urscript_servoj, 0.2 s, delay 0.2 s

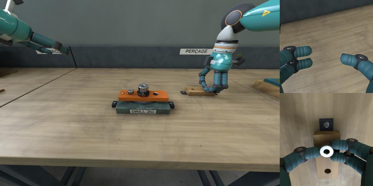R joints 69 53 -60 75 -100 86 34, 539 -279 868, 0 1 -100, -100 0 0, 16, tips 0 -18 129, 12 16 130, -12 13 130. L joints 46 81 -41 120 -134 46 -47, 551 284 1016, 79 -21 -58, -32 -94 -9, 45, tips 0 32 129, 12 -31 130, -12 -30 130. Torso joints 486. Base. Head 0 32. Camera 197 0 1065, 85 0 -53, 0 -100 0
servoj([1.2082, 0.9307, -1.0529, 1.3175, -1.7434, 1.5003, 0.6018]) # right
rq_move(223) # right
set_thumb([0.000, -0.018, 0.129]) # right
set_index([0.012, 0.016, 0.130]) # right
set_middle([-0.012, 0.013, 0.130]) # right
servoj([0.8115, 1.4084, -0.7123, 2.0906, -2.3347, 0.8081, -0.8159]) # left
rq_move(164) # left
set_thumb([0.000, 0.032, 0.129]) # left
set_index([0.012, -0.031, 0.130]) # left
set_middle([-0.012, -0.030, 0.130]) # left
set_torso([0.486])
set_base([0.000, 0.000, 0.0000])
set_head([0.0008, 0.5584])

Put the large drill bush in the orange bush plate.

servoj([1.2298, 0.9463, -1.0435, 1.3393, -1.7291, 1.5301, 0.6150]) # right
rq_move(255) # right
set_thumb([0.000, -0.011, 0.126]) # right
set_index([0.012, 0.008, 0.128]) # right
set_middle([-0.012, 0.008, 0.128]) # right
servoj([0.8111, 1.4102, -0.7112, 2.0925, -2.3349, 0.8078, -0.8146]) # left
rq_move(163) # left
set_base([0.000, 0.000, 0.0001])
set_head([-0.0008, 0.5565])
